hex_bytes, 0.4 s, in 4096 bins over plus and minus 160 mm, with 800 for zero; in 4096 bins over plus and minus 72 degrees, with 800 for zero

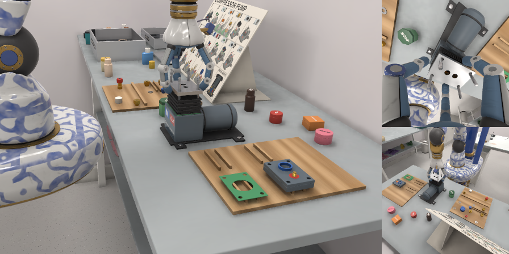R -10 279 892, 1 100 -2, 31 -2 -95, 75, tips 0 -44 146, 39 23 147, -40 23 147. Base. Camera 406, 1 40 92, 100 -3 0

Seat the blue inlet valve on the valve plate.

7FA80C7428008008007B0800800800800800800800800800800800800
